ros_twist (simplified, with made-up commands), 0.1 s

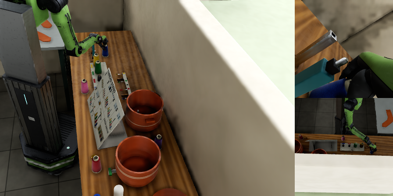R 558 -234 87, 29 -30 -91, 94 28 21, 37, tips 15 19 124, 24 70 126, 6 71 126, -10 40 64. Camera -1165 -1005 1316, 71 15 -69, 29 -95 9

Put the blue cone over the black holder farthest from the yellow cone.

twist: {linear: {x: -0.016, y: -0.006, z: 0.109}, angular: {x: 0.00, y: -0.04, z: -0.05}}
gripper: {position: 0.022}
thumb: {thumb_x: 0.001, thumb_y: 0.021, thumb_z: -0.004}
index: {index_x: 0.000, index_y: 0.000, index_z: 0.000}
middle: {middle_x: 0.000, middle_y: 0.000, middle_z: 0.000}
ring: {ring_x: 0.000, ring_y: 0.000, ring_z: -0.016}
